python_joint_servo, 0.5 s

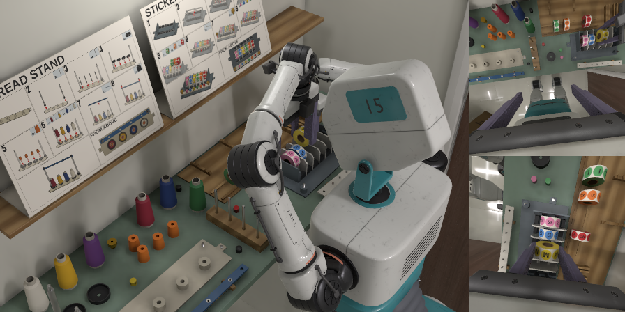R joints 96 58 -82 95 -85 103 -52, 471 -329 105, -1 0 -100, 100 0 -1, 57. L joints 152 6 -103 80 -29 98 -108, 304 -26 345, 0 0 -100, 0 -100 0, 128. Torso joints 271. Base. Camera -378 977 1382, 49 -57 -66, -77 -64 -2
right.servo_j([1.675, 1.009, -1.431, 1.665, -1.492, 1.798, -0.899])
right.gripper.move(0.057)
left.servo_j([2.648, 0.096, -1.790, 1.393, -0.507, 1.703, -1.894])
left.gripper.move(0.128)
torso.move(0.271)
base.move(0.000, 0.000, 0.000)

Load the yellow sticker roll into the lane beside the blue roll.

right.servo_j([1.646, 1.021, -1.437, 1.681, -1.509, 1.766, -0.900])
right.gripper.move(0.053)
left.servo_j([2.648, 0.095, -1.790, 1.393, -0.507, 1.704, -1.894])
